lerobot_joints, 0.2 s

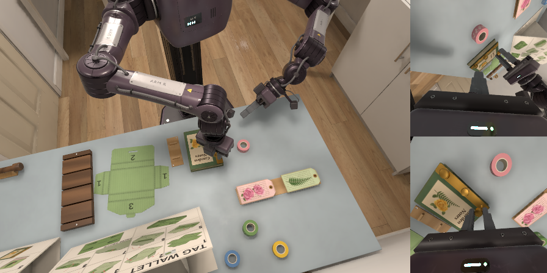R joints 97 35 -102 88 -79 5 -159, 534 -161 59, 3 4 -100, 84 53 5, 19. L joints 60 45 -64 105 -56 15 -3, 464 -9 105, -3 -81 -59, 56 -51 66, 0. Torso joints 674. Base. Camera 843 -336 849, -43 19 -88, 47 88 -4
{"right_j1.pos": 96.9, "right_j2.pos": 34.9, "right_j3.pos": -102.1, "right_j4.pos": 88.5, "right_j5.pos": -79.1, "right_j6.pos": 5.5, "right_j7.pos": -158.6, "right_grip.pos": 17, "left_j1.pos": 59.6, "left_j2.pos": 45.3, "left_j3.pos": -64.1, "left_j4.pos": 104.6, "left_j5.pos": -56.4, "left_j6.pos": 14.7, "left_j7.pos": -3.2, "left_grip.pos": 0, "t1.pos": 674.3, "forward.pos": 0.0, "left.pos": 0.0, "turn_left.pos": 0.0}

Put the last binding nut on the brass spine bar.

{"right_j1.pos": 98.7, "right_j2.pos": 29.4, "right_j3.pos": -107.5, "right_j4.pos": 83.8, "right_j5.pos": -77.5, "right_j6.pos": 8.6, "right_j7.pos": -160.5, "right_grip.pos": 0, "left_j1.pos": 59.6, "left_j2.pos": 45.3, "left_j3.pos": -64.0, "left_j4.pos": 104.8, "left_j5.pos": -56.4, "left_j6.pos": 14.6, "left_j7.pos": -3.1, "left_grip.pos": 0, "t1.pos": 673.6, "forward.pos": 0.0, "left.pos": -0.1, "turn_left.pos": 0.0}
